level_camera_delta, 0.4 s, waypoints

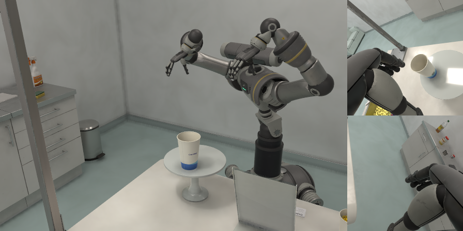R 6 457 1650, 0 100 0, -98 0 -21, 81, tips 13 -10 103, 18 89 104, 3 90 105, -11 90 102, -24 88 86. L 260 369 1286, 0 100 0, 98 0 21, 81, tips 13 10 103, 18 -89 104, 3 -89 105, -11 -90 102, -24 -88 86. Camera 930, -1 38 92, 100 4 0

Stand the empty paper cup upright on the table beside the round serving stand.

L483514494503495501495t500493501i500507501m500507500r500507500l500505503
